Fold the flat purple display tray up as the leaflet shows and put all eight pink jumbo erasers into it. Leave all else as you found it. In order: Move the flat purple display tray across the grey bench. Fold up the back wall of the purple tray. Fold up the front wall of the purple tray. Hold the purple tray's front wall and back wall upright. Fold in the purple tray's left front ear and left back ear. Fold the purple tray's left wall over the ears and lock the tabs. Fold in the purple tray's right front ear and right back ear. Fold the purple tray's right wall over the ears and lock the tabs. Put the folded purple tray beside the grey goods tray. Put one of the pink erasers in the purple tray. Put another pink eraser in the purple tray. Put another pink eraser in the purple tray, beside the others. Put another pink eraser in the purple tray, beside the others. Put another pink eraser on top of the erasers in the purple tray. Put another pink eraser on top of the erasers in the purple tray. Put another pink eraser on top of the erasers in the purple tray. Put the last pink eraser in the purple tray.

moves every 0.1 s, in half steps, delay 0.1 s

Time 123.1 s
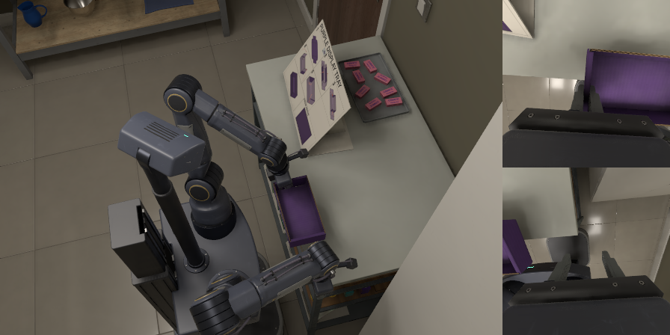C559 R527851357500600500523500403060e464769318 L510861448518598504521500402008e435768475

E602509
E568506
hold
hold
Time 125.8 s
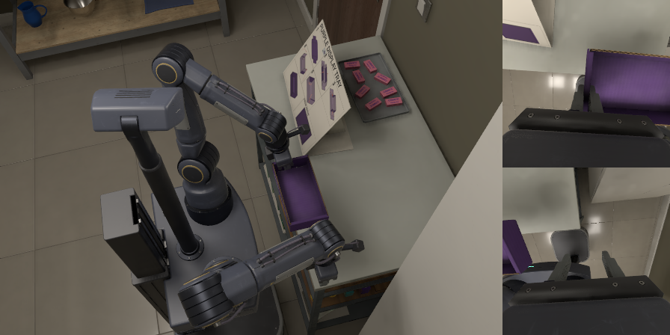C559 R527817357500600500523500403060e463735318 L509828448518598504521500402008e435735475

hold
hold
hold
hold
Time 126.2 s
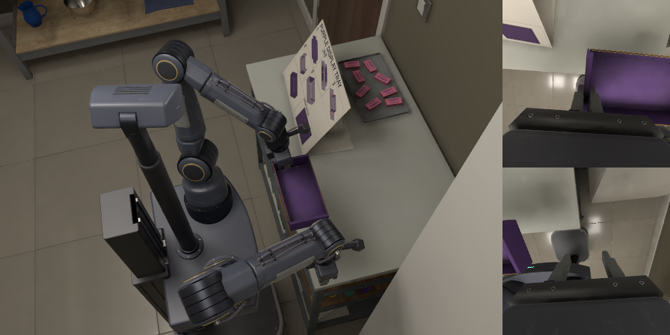C559 R527817357500600500523500403060e464735318 L509828448518598504521500402008e435735475

B500501499
B498503494
B495507486
B492512478
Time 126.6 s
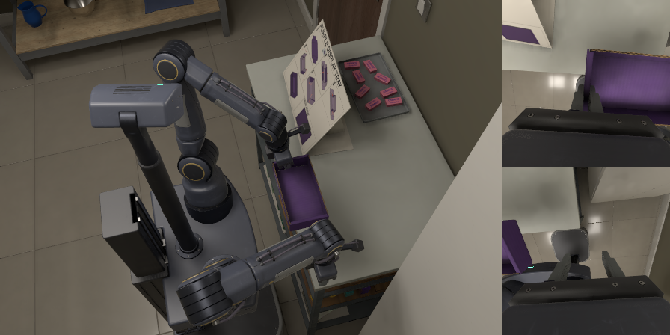C559 R526817356500600500521500402060e461735319 L510828447518598504519500402008e436735476

B489517471
B486521464
B484525456
B482529449
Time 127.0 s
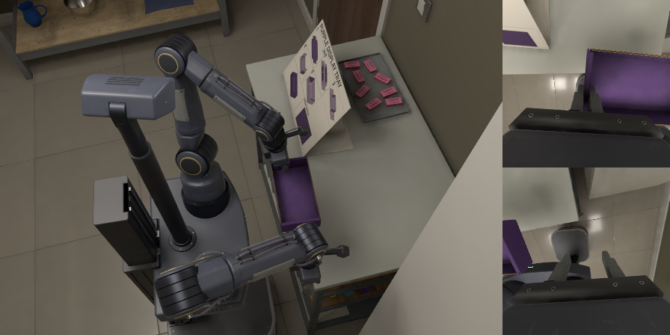C559 R514817354500600500510500401060e445735324 L507828446519598502509500400008e437735483

B481531444
B478535436
B477538431
B476541429
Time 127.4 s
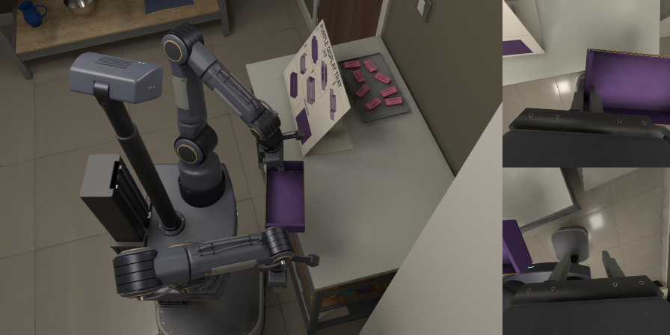C559 R493817354500600500492500400060e421735336 L504827445519598498490500400008e442735494

B474543425
B473545420
B473546419
B472549415
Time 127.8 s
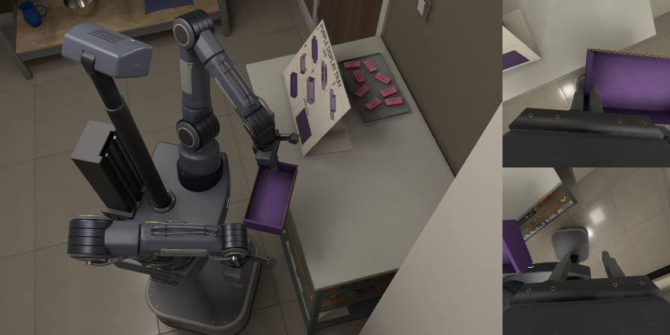C559 R468817358500600500469500405060e393735358 L499827445518598494468500405008e450735507

B471549415
B471548415
B472548415
B472548416
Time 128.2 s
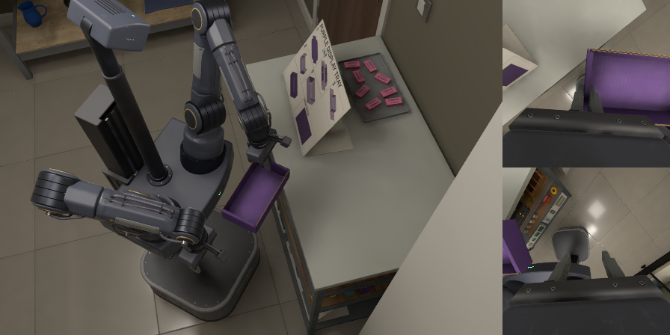C559 R442817370500600500446500416060e370735389 L494827447516598490445500416008e462735519

B472548417
B473545421
B475543425
B476541428
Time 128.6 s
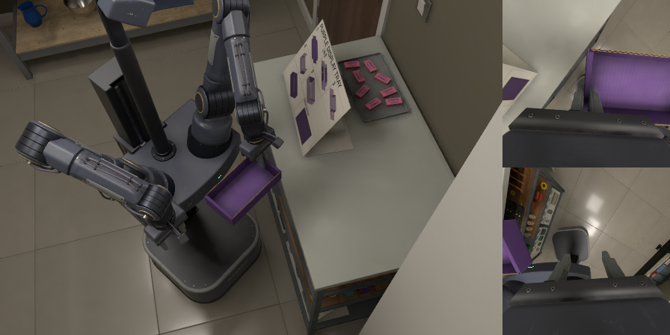C559 R422817387500600500428500431060e356735422 L491827449513598486427500432008e476735526

B477538432
B478536437
B480533442
B483528450
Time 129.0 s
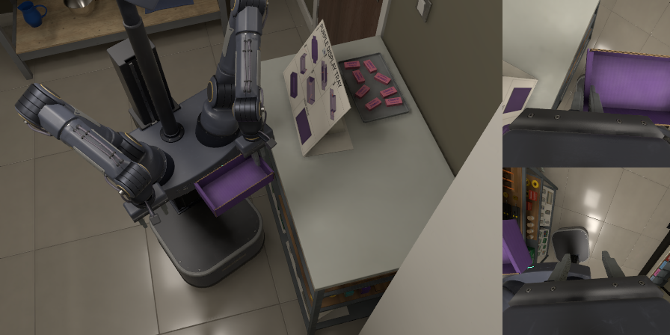C559 R409817404500600500416500446060e351735450 L488827451510598484415500447008e489735530

B485524456
B487520463
B489516470
B492512479
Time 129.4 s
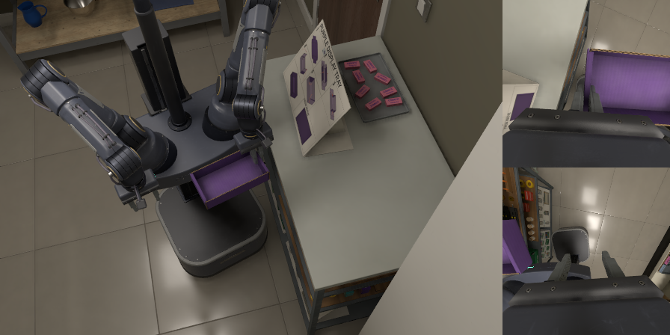C559 R403817414500600500410500455060e350735467 L487827453508598483410500457008e496735531

B495508486
hold
hold
hold
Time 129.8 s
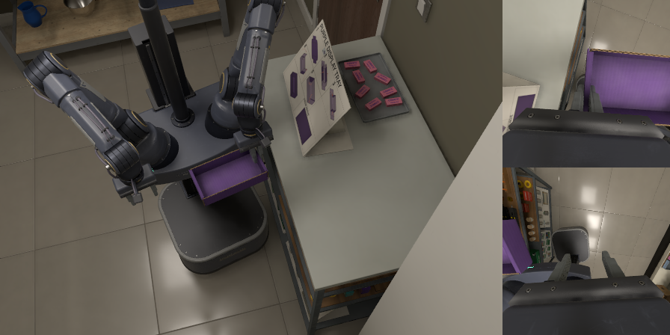C559 R401817416500600500409500458060e350735471 L486827453508598483409500459008e498735531

hold
hold
L525500507500496500500
L554500514500490500500
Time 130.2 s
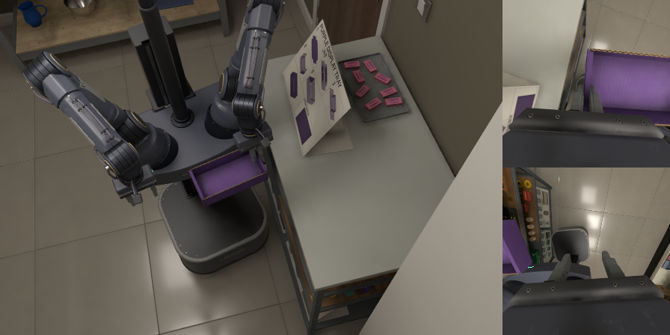C559 R401817416500600500409500458060e350735471 L488828453508598483409500458008e498735531

L582500519500484500500
L600500522500480500500
L606500523500478500500
L608500523500478500500
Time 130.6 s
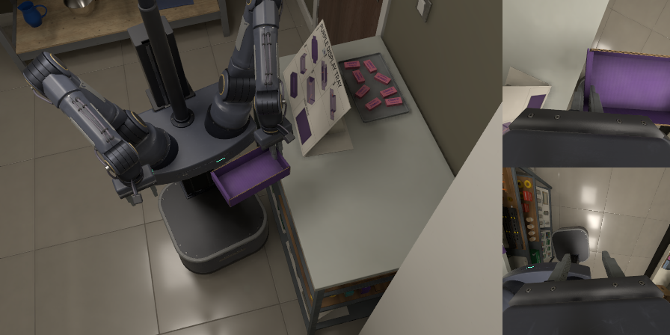C559 R401817416500600500409500458060e350735471 L508828457509598484416499446008e497735536

L607502525500478498500
L608502523500480498500
L610500524500480498500
L608500523500478498500
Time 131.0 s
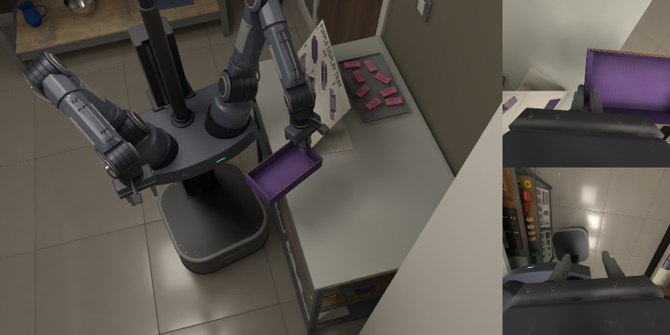C559 R401817416500600500409500458060e350735471 L531828462512598486425500434008e497735534

L606502523498478498500
L608502523500478500500
L610500524500478500500
L610500524500478500500
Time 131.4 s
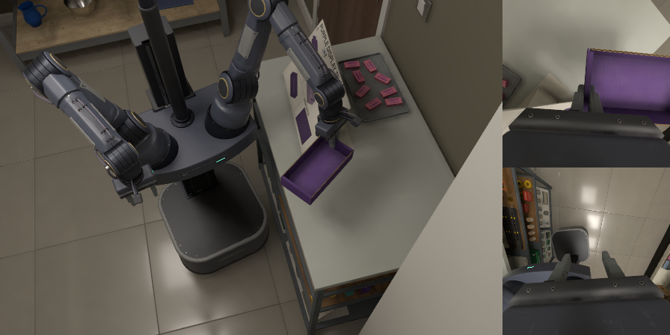C559 R401817416500600500409500458060e350735471 L554829467513598488437499423008e501735526

L606500523500480498500
L606500523500480498500
L605500525498480498500
L607502527498478500500
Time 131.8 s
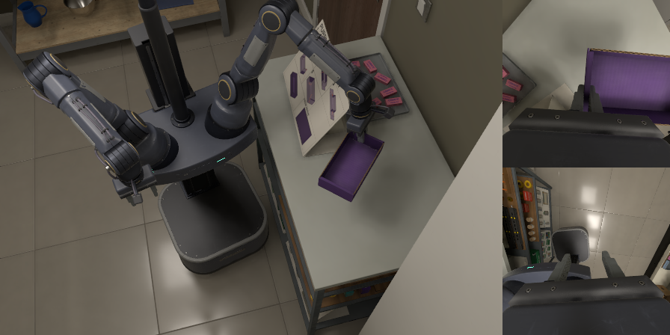C559 R401817416500600500409500458060e350735471 L578829471515598491449500414008e509739516

L602506531500476500500
L597514536500474498500
L588524550500472498500
L576536564500470498500
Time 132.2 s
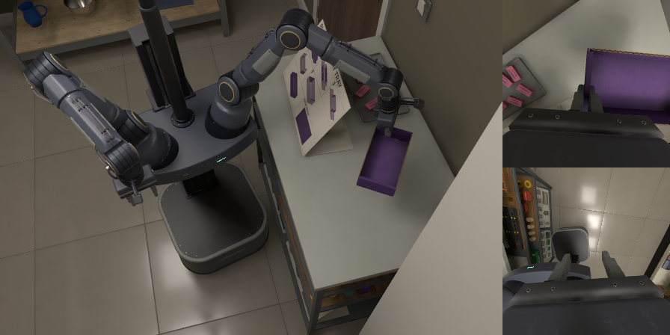C559 R402817416500600500409500458060e350735471 L599833479516598494467500406008e521747508

L551548576498470498500
L530558583498470498500
L509564587500470500500
L492568588500470500500
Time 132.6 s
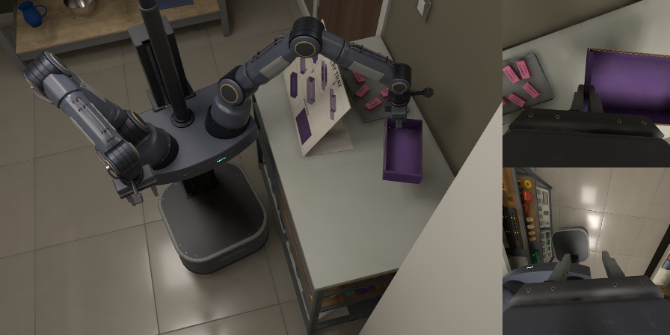C559 R402817416500600500409500458060e350735471 L607845496518598497488500401008e527752508

L484568589500472500500
L481564584500476498500
L482568580500476500500
L483574572500478500500
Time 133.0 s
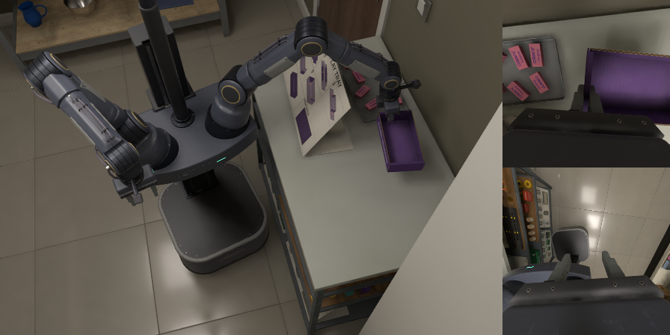C559 R402817416500600500409500458060e350735471 L604860514518598501507500400008e531755512

L487584550500484500500
L492586523
L497570508
L498542502500500498515
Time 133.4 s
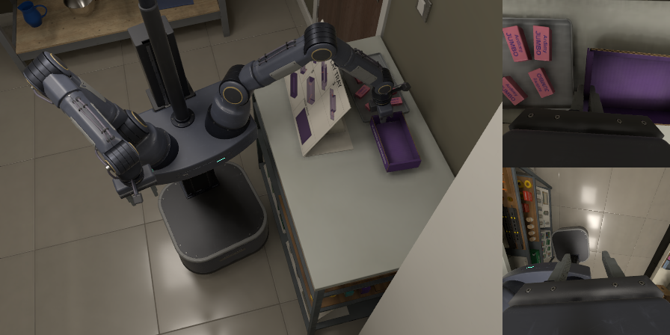C559 R402817416500600500409500458060e350735471 L602878521517598502514500401008e538763513

L498516500
L496504499
hold
hold
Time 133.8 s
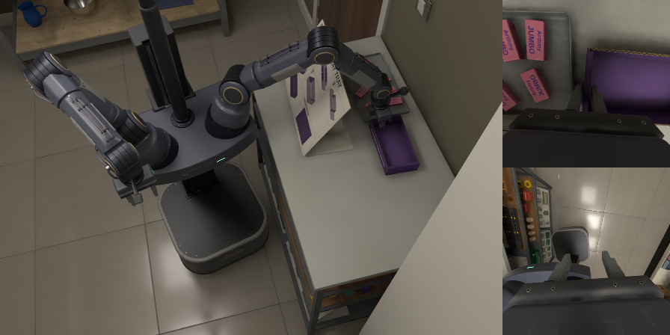C559 R402817416500600500409500458060e350735471 L602880521518598503515500401023e539765512

hold
L500494500
L514478502500498502500
L526460505
L519448506
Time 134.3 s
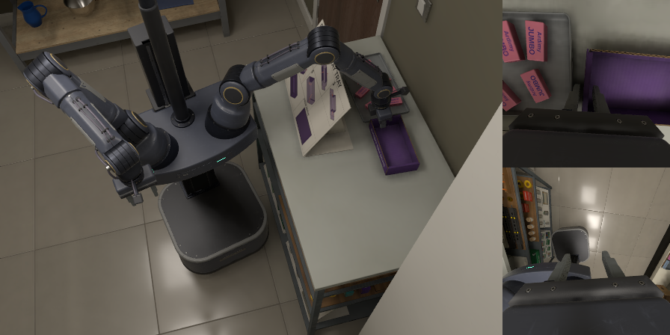C559 R402817416500600500409500458060e350735471 L605878521517598503515500401023e539764512

L503450507
L496466513
L494488521
L495512517
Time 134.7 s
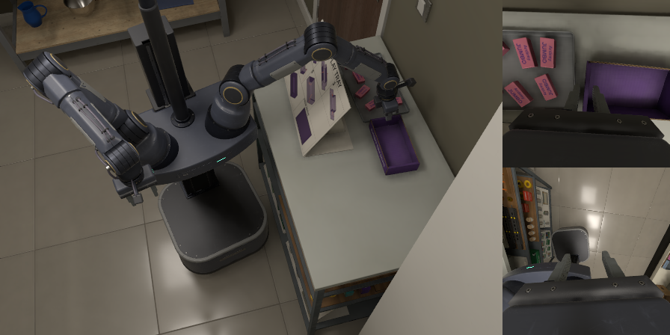C559 R402817416500600500409500458060e350735471 L606869523517598503516500401023e537761514

L499524508
L498522502
L500514502
L500496502
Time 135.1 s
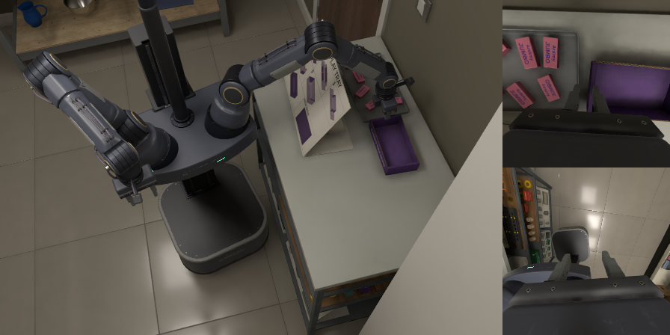C559 R401817416500600500409500458060e350735471 L606871524518598502515499401023e538762515

L500474502502498502518
L501456506499492504500
L497452516499484506500
L487470536497474508500
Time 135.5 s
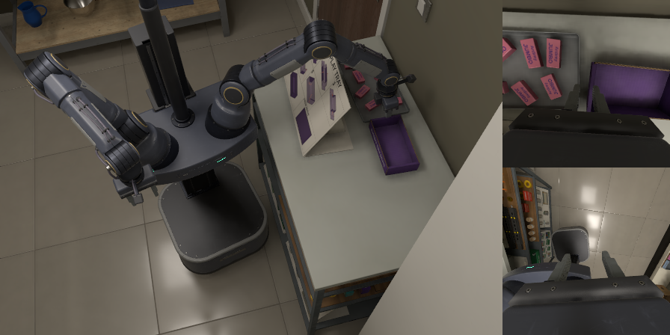C559 R402817416500600500409500458060e350735471 L606866525515599502519499402023e536759515

L478490555496468511500
L474500566494466513500
L474502566494464511500
L474510566496464511500
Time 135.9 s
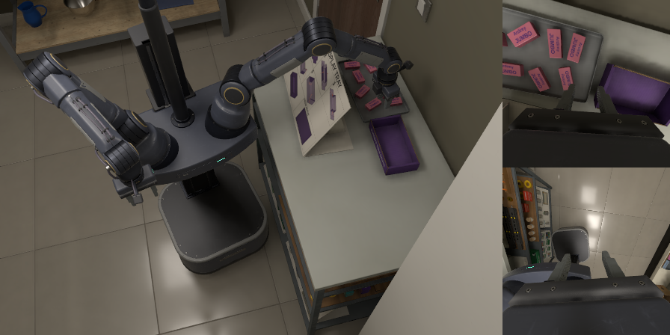C559 R402817416500600500409500458060e350735471 L602864536506600502542499409041e537760519

L475518559496470511500
L484526534497482508500
L494530511
L498522502
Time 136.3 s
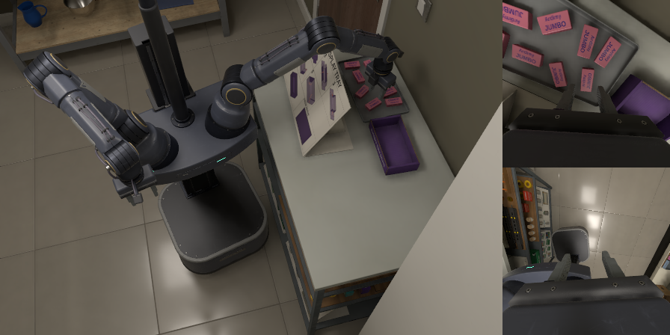C559 R402817417500600500409500458060e350735471 L598869546499600500558500418041e540765522

L498508502
hold
hold
hold
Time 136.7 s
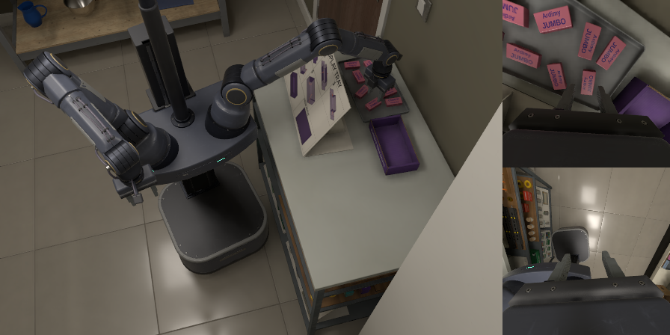C559 R402817416500600500409500458060e350735471 L598871546500600500557500418041e540766522

L498498500
hold
L496498497
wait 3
L498514498500502498500
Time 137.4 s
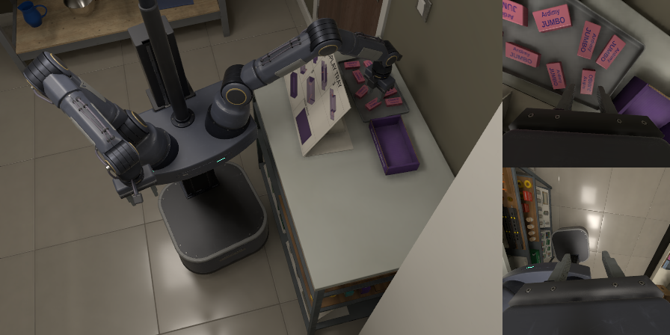C559 R402817416500600500409500458060e350735471 L598871546500600500557500418041e540765522

L499530494500504498500
L499538494
L500536498500502500500
L498530500
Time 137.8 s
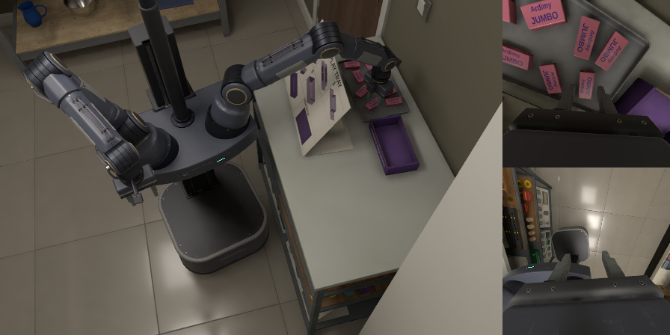C559 R402817416500600500409500458060e350735471 L598878545500600500556500417041e543769521

L498522500500502500476
L498516500
L498508500
hold
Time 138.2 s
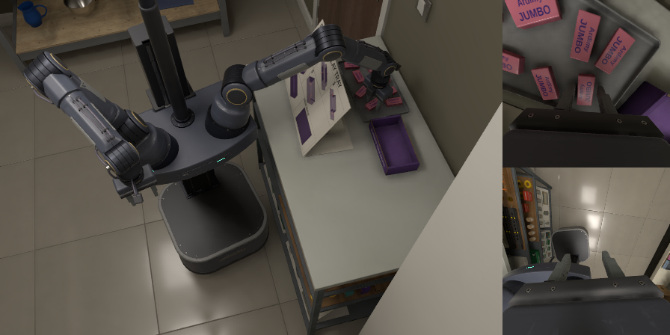C559 R402817416500600500409500458060e350735471 L599882545500600500555500417041e544772521

hold
hold
L498498502
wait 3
L498472502
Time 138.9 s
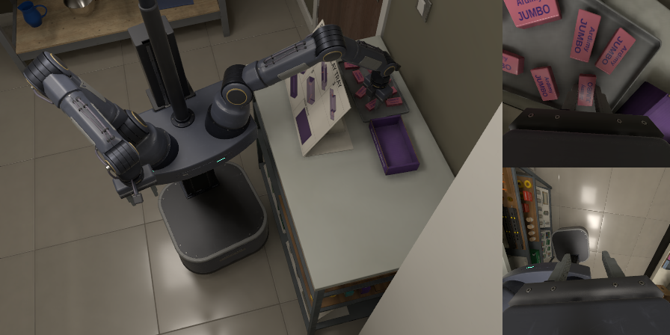C559 R402817416500600500409500458060e350735471 L598883545500600500555500417028e544772522

L498444498
L501420486
L502416468500504500500
L511436439500512500500
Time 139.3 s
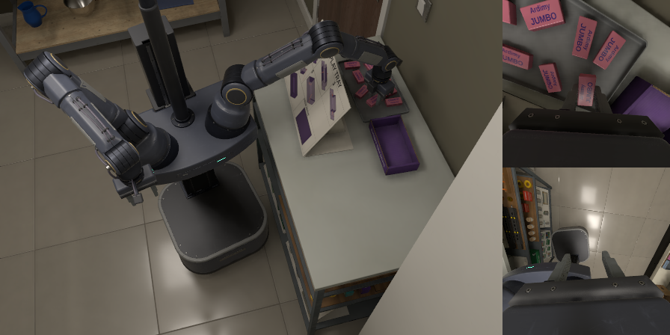C559 R402817416500600500409500458060e350735471 L599870542500600500555500416028e539763520

L516470411500518500500
L521492396500520500500
L521498394500520500500
L521498396500520500500
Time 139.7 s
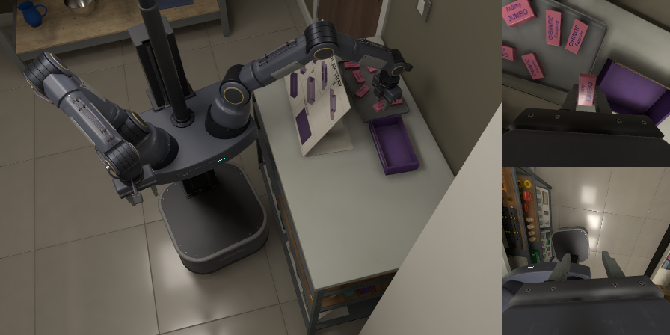C559 R402817416500600500409500458060e350735471 L603865523500600500544500410028e538763512

L519498396500520500500
L519498396500520500500
L519498394498520498500
L521498396498520498500
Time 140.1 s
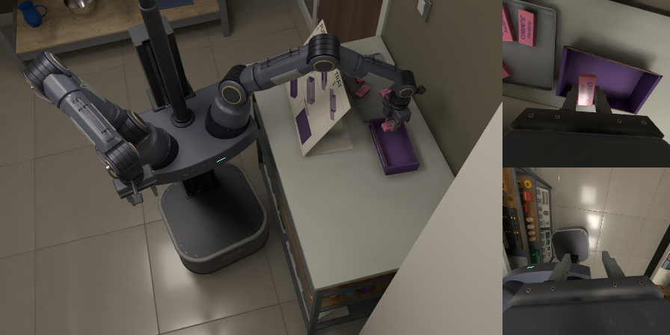C559 R402817416500600500409500458060e350735471 L607865501500600501530501405028e540767503

L520502400500520500500
L515522419500516500500
L510546445500510500500
L505562474
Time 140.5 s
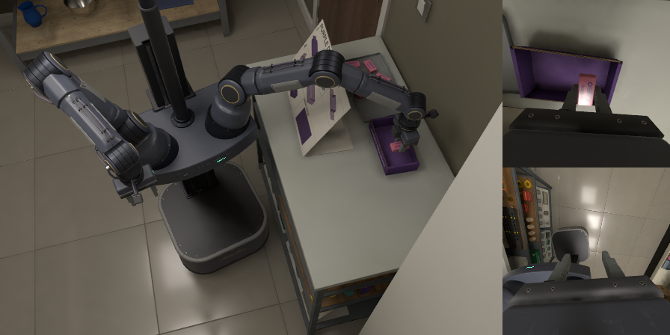C559 R402817416500600500409500458060e350735471 L611868482500600501517501401028e543777495

L501568494498502498500
L498556502
L496540501500500500510
L498516500500500500506
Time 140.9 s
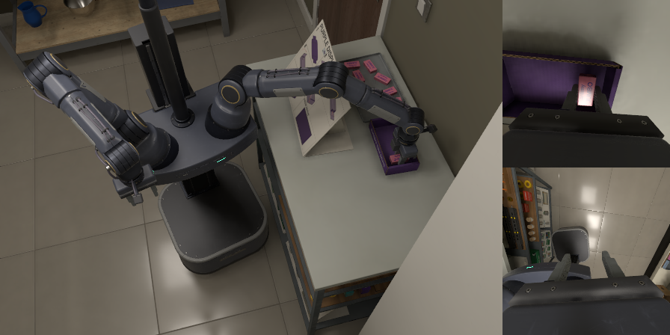C559 R402817416500600500409500458060e350735471 L612881480500600500516500401028e545783493

L498504502
hold
hold
hold
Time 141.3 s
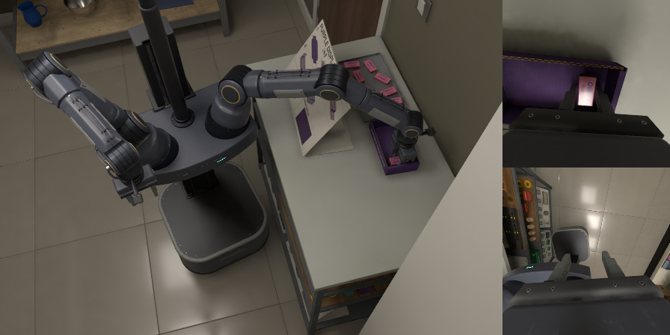C559 R402817416500600500409500458060e350735471 L612883480500600500516500401034e546784493

hold
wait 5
L498470502
L497442506500500500507
L493420515500496500500
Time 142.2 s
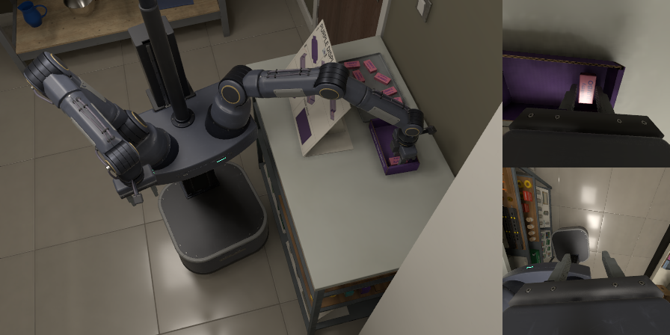C559 R402817416500600500409500458060e350735471 L612879480500600500516500401034e545783493

L488418532500492500500
L480440564500486500500
L473474595500480500500
L470492608500474500500e485462538
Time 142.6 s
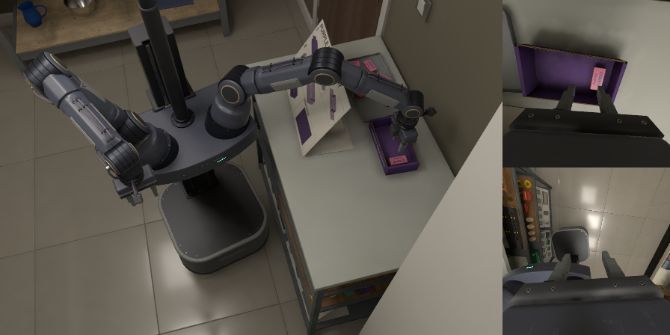C559 R402817416500600500409500458060e350735471 L608865493501600500526500403041e540769500

L469494606500474500500e487468536
L469494606500476500500e489472539
L469494606500476500500
L468496608500476500500
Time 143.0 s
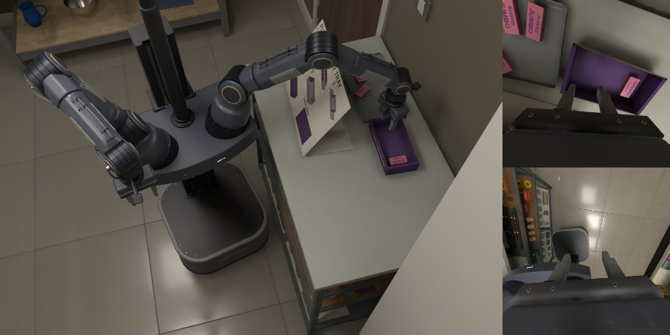C559 R402817416500600500409500458060e350735471 L602864515501600500543500410041e537762509

L469496606500476500500
L468494608500476500500
L468494610500476502500
L469494606500476502500
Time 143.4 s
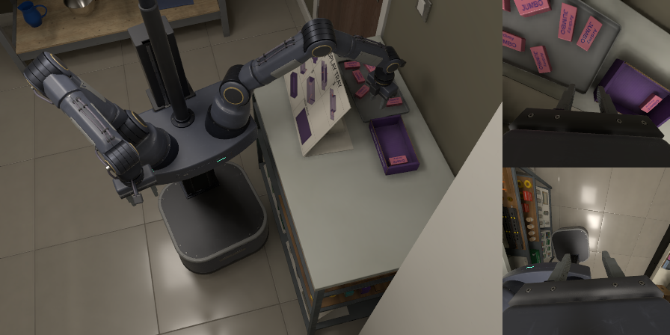C559 R402817416500600500409500458060e350735471 L596864538500600500558500419041e536759518

L469496606500476500500
L471506596500478500500
L475518585502480500500
L485528552502488500500
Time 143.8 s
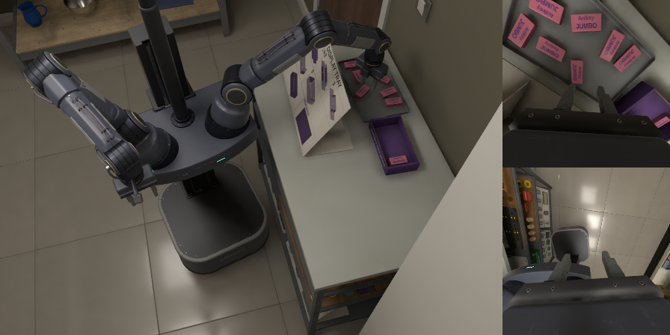C559 R402817416500600500409500458060e350735471 L590865558500600500571500430041e536761525

L492532521
L498522502
L498508498
L498500500
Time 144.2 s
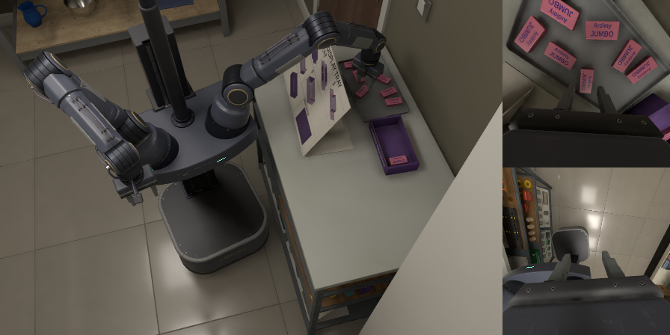C559 R402817416500600500409500458060e350735471 L590870561500600500572500431041e538763527

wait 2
L498498500
L498500500
L498514500
L500530502
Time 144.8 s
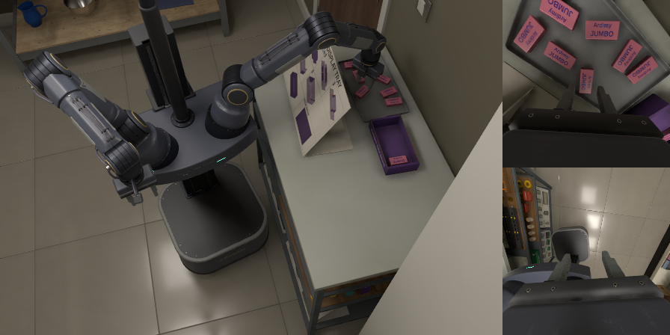C559 R402817416500600500409500458060e350735471 L590872561500600500572500431041e539764527

L500540502
L500540502498498498500
L498532500
L498524500500500500476
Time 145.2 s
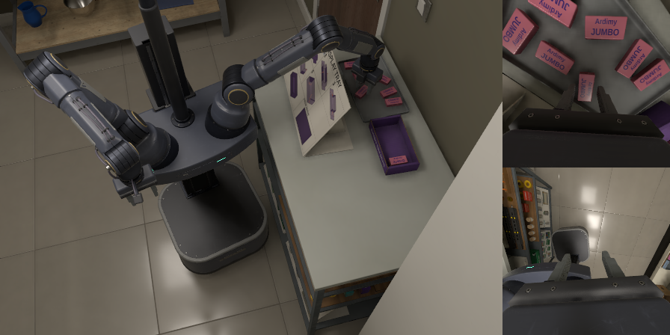C559 R402817416500600500409500458060e350735471 L590880561500600500573499431041e542769528

L498514500
L498508500
hold
hold
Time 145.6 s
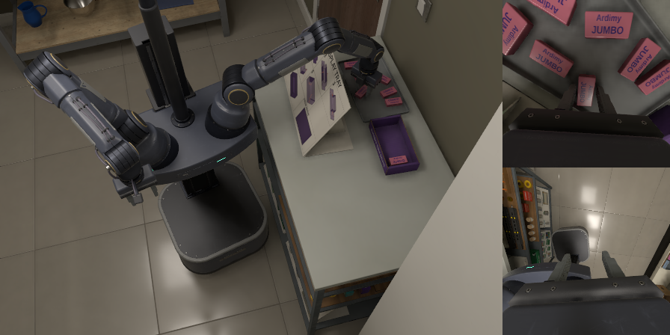C559 R402817416500600500409500458060e350735471 L590883561500600500573500431029e543770528

L498498502
hold
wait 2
L498474500
L498446498
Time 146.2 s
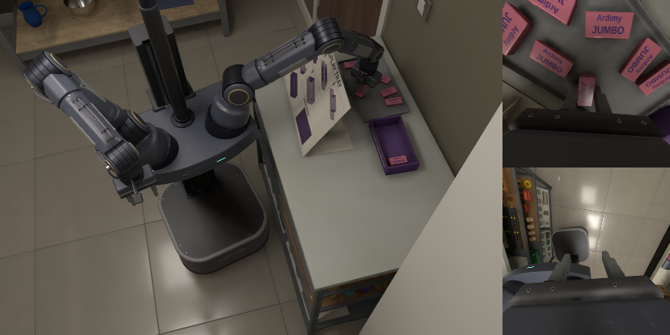C559 R402817416500600500409500458060e350735471 L590882561500600500573500431028e543770528

L502420490500504498500
L504414476500508500500
L512436445500516500500
L521466414500522500500
